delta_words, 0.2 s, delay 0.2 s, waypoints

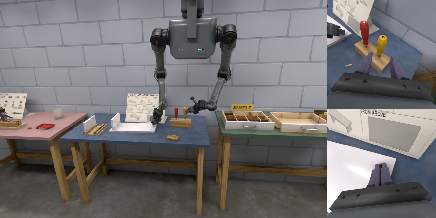R -120 711 1692, -25 70 66, 93 -1 36, 7. L 214 575 1606, -37 53 77, 90 -1 44, 50. Base. Camera 748, -1 32 95, 100 4 0

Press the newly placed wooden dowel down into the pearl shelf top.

R up 5 tipnear 1 open 9 L right 0 tipleft 1 B500500500
